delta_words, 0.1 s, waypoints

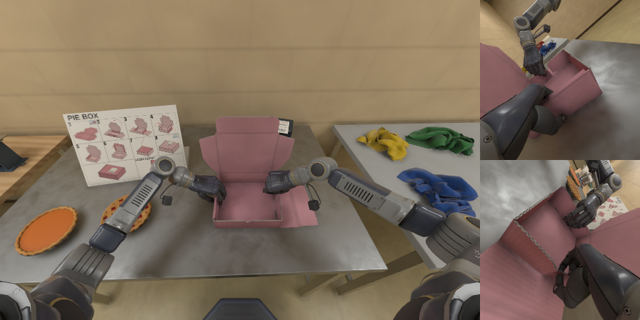R 131 582 398, 0 95 31, -100 -1 3, 0, tips 17 36 106, 19 50 107, 7 45 63, -10 43 56, -22 41 51. L -92 594 365, 24 97 0, -97 24 1, 3, tips 17 -42 122, 24 -59 125, 4 -60 124, -13 -60 121, -27 -63 109. Base. Head 0 45. Camera 612, 0 71 71, 100 0 0

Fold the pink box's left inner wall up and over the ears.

R down 2 ccw 1 open 1t500501500i500499500r500500500l501499501 L right 2 down 2 cw 2 tipleft 5 close 3t504465478i495522489m501508496r501505498l501505499 B500500500 E503500
